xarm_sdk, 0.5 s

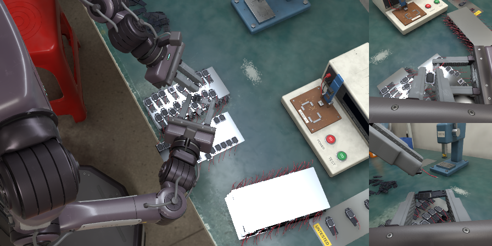R 463 -37 124, 67 72 -17, 73 -68 0, 46. L 460 -9 178, 52 -52 -68, -70 -71 1, 14. Camera 124 -583 1437, 20 36 -91, 89 -46 1
right.set_servo_cartesian([462.7, -37.1, 123.9, -179.7, -80.1, 46.7])
right.set_gripper_position(359)
left.set_servo_cartesian([460.3, -9.2, 178.1, 179.3, -47.3, -43.9])
left.set_gripper_position(111)

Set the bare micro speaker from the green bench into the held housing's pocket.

right.set_servo_cartesian([462.7, -36.9, 123.9, -179.7, -80.1, 46.7])
right.set_gripper_position(284)
left.set_servo_cartesian([457.8, -26.5, 153.8, 179.2, -47.2, -42.9])
left.set_gripper_position(92)
